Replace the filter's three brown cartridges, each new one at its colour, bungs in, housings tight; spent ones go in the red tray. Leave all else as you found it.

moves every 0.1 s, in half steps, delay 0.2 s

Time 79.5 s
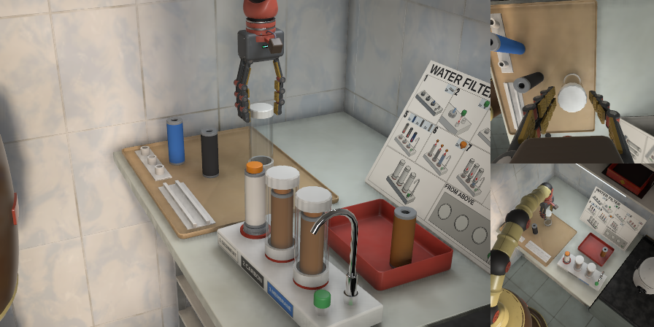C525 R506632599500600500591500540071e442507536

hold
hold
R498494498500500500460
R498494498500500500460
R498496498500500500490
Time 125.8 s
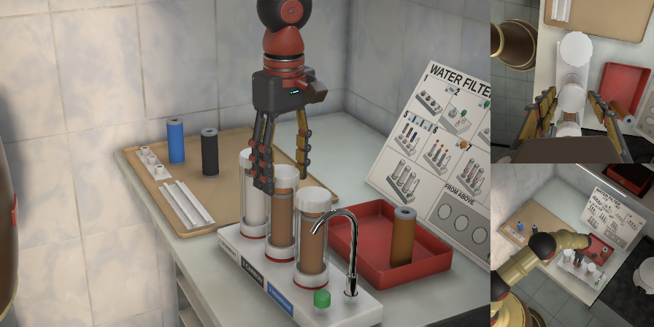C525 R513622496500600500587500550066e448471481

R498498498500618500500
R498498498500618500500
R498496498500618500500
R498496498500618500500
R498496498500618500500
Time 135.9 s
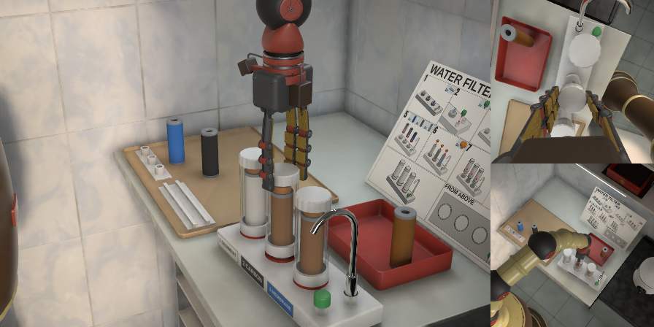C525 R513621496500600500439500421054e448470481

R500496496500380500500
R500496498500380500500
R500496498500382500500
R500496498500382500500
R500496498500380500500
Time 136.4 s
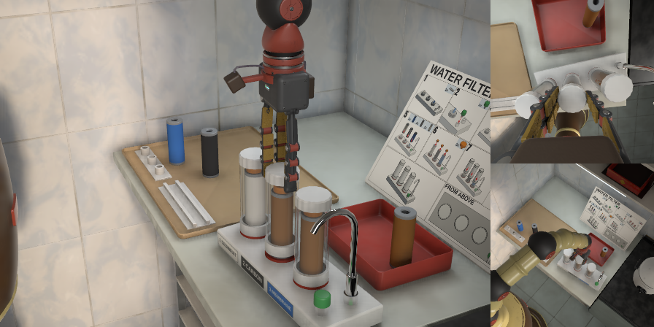C525 R513621496500600500544500410054e448470481

R500496498500380498500
R500496498500382498500
R500496498500382498500
R500496498500382498500
R500496498500380498500
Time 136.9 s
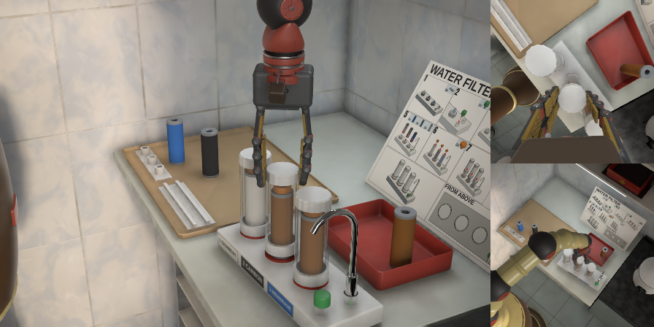C525 R513621496500600500600500499054e448470481

R500496498500380498500
R498496498500382498500
R498496498500390498500
R498496498500430498500
hold
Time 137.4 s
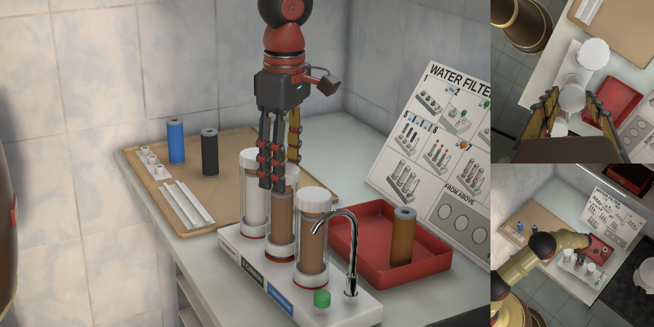C525 R513621496499600500545500589054e449470481

R498496498500496498500
hold
R498496498500500498514
R498496498500504498512
R498496498500510498500
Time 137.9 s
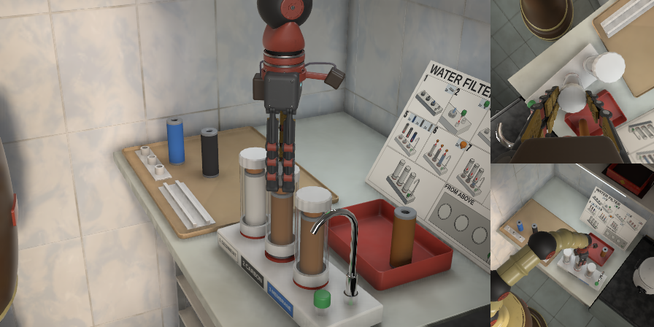C525 R513621496499600500515500599054e448469481

R498496498500524498500
R498496498500542498500
R500496498500572498500
R500496498500598498500
R500496498500610498500
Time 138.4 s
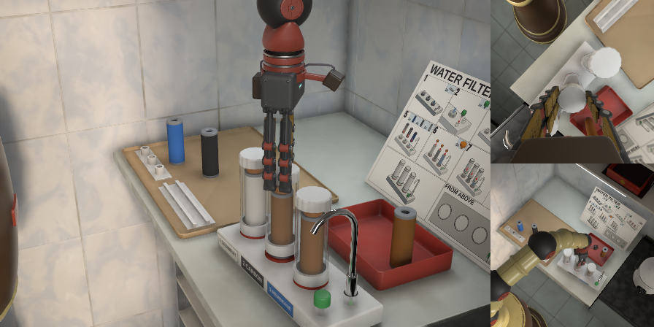C525 R513621496500600500533500595054e448469481

R496498498502612500500
R496498498502612500500
R498498496500610500500
R498496498500610500500
R498496498500612500500
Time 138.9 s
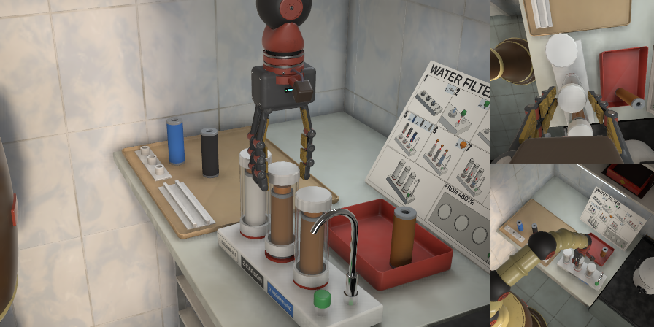C525 R513621496500600500597500525066e448469481

R498496498500612500500
R498498498500610500500
R498498498502610500500
R498496498502612500500
R498496496500612500500
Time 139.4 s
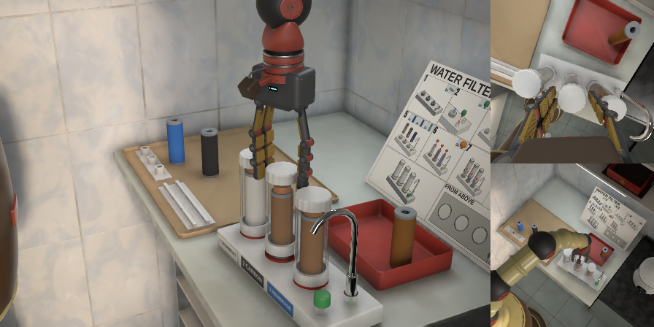C525 R513621496500600499570499429066e448469481

R496496498500612500500
R496498498502610500500
R498496498502610500500
R498496498500612500500
R498496498500604500500
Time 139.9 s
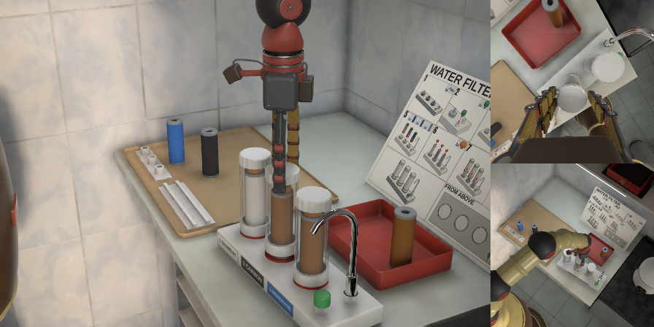C525 R513621496500600500474500403066e448469481

R498498498502564500500
R498496498502524500500
R498496498500504500500
hold
hold
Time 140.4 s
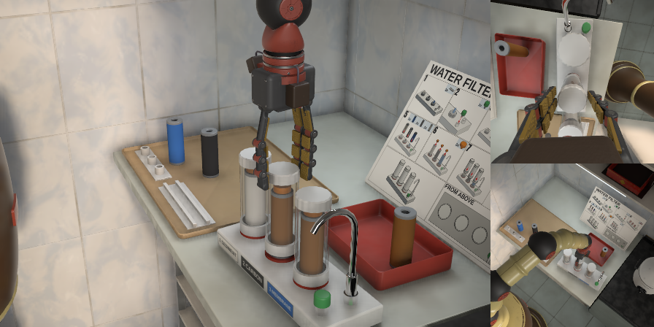C525 R513621496500600500417500444066e448469480

R496498500500494500460
R496498498500490500460
R498496498500480500460
R498496498500464500500
R498496498500432500500
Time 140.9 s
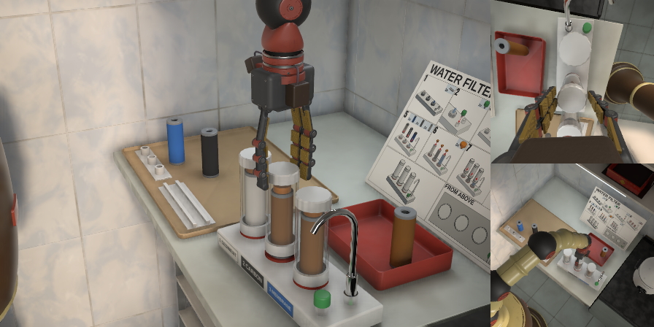C525 R513621496500600500419500441066e448469481

R498496498500404500460
R498496498500390500460
R498496498500388500490
R498496498500388500490
R498496498500388500490
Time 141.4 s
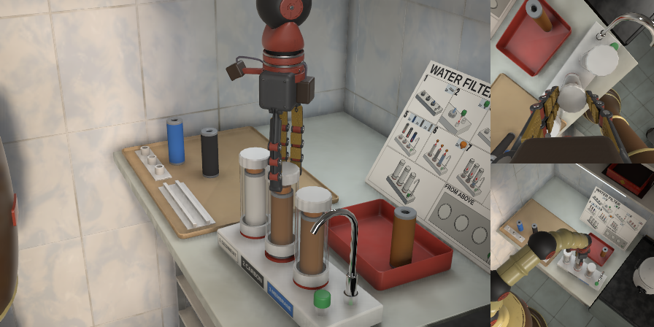C525 R513621496500600500475500403055e448469481

R498496498500388500500
R498496498500388500500
R498496498500388500500
R498496498500388500500
R498494498500386500500
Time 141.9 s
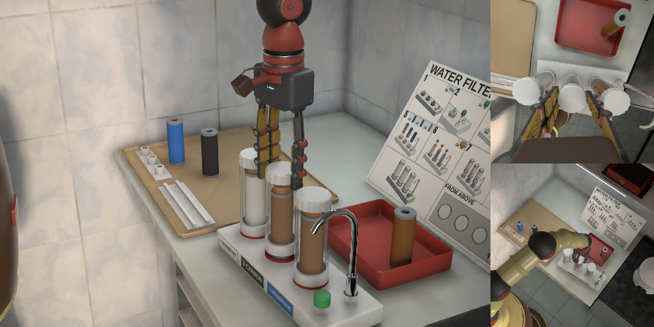C525 R513621496500600500572500430054e448469481

R498494498500386500500
R498494498500388498500
R498494498500388498500
R498494498500388498500
R498492498500388498500
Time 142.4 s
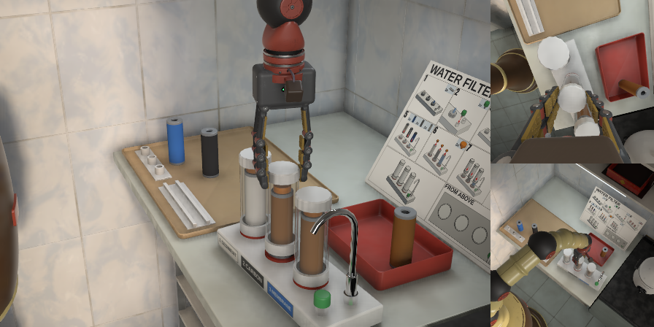C525 R513620496500600500596500528054e448469481

R498492498500388498500
R498492498500396498500
R498492498500434498500
hold
hold
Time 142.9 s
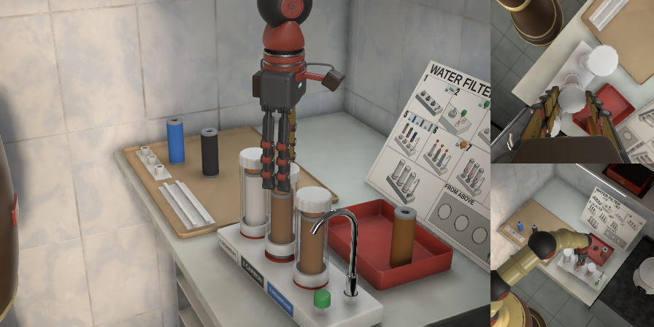C525 R513620496499600500526500597054e448469481

R498498498500500500500
R498494498
R498476498
R498452498
R498422498
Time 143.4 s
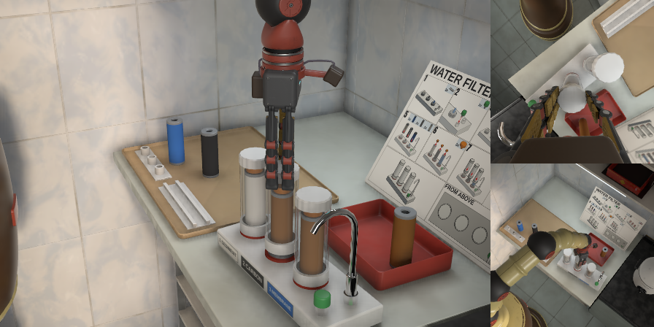C525 R513620496500600500515500599054e448468481

R496402498
R498390498
R498390500
R496394506500502502500
R491404513500504502500
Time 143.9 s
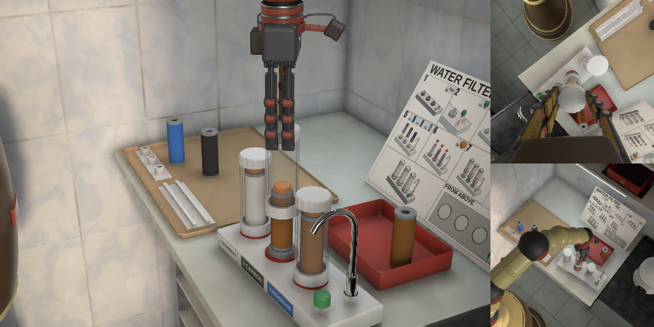C525 R513599496501600500515500599054e438456479

R482426533500512502500
R473452552500518502500
R463476574500522500500
R456490589502524500500
R452498597502526500500
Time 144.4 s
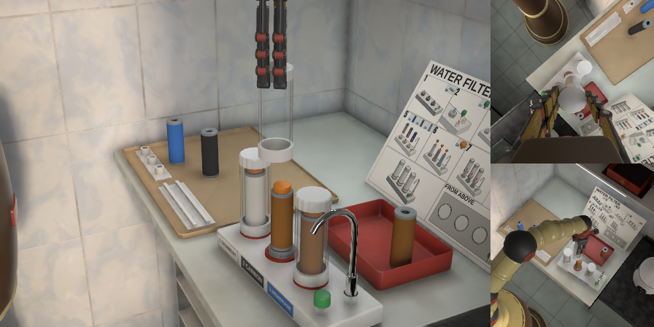C525 R510578503500600500523500597054e428446480

R452498597502526500500
R456504585502528502500
R463518570502528502500
R472546554502528500500
R479572541502530500500
